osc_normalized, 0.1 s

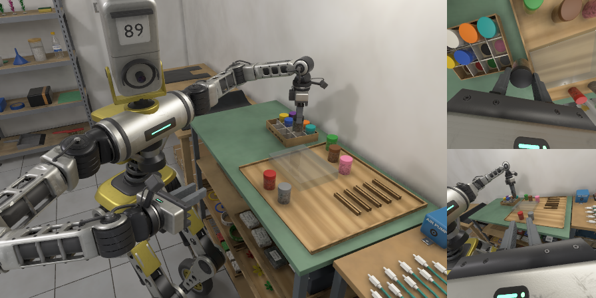R 370 -134 268, 0 99 -17, 100 0 0, 21. L 288 551 154, -1 -1 -100, 49 -87 0, 43. Base. Camera 777 -518 705, -55 66 -51, 79 62 -5

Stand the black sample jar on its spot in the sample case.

[0.000, 0.000, 0.000, 0.000, 0.000, 0.000, 0.62, -0.092, 0.145, -0.003, -0.005, 0.001, -0.111, 0.31, 0.000, 0.000, 0.000]
